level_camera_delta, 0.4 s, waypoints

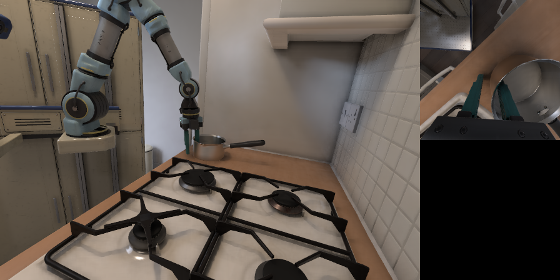R -52 278 747, 8 100 4, 92 -9 39, 28. Camera 298, 2 29 96, 100 -7 0

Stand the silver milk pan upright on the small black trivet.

R509496494
